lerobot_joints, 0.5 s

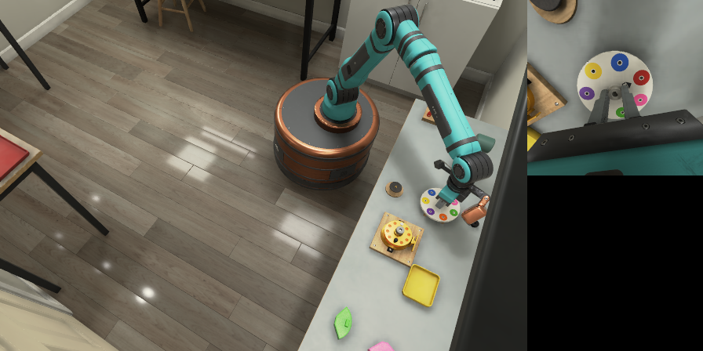R joints 47 20 86 0 74 -27, 601 -578 842, 0 1 -100, 35 94 1, 23. Base. Camera 330 -1342 1952, -26 46 -85, 89 45 -3
{"j1.pos": 47.1, "j2.pos": 20.3, "j3.pos": 86.0, "j4.pos": 0.4, "j5.pos": 73.5, "j6.pos": -26.8, "grip.pos": 21, "forward.pos": 0.0, "left.pos": 0.0, "turn_left.pos": 0.0}

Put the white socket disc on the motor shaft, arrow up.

{"j1.pos": 51.4, "j2.pos": 14.8, "j3.pos": 89.8, "j4.pos": 20.0, "j5.pos": 71.7, "j6.pos": -26.8, "grip.pos": 0, "forward.pos": 0.0, "left.pos": 0.1, "turn_left.pos": 0.0}
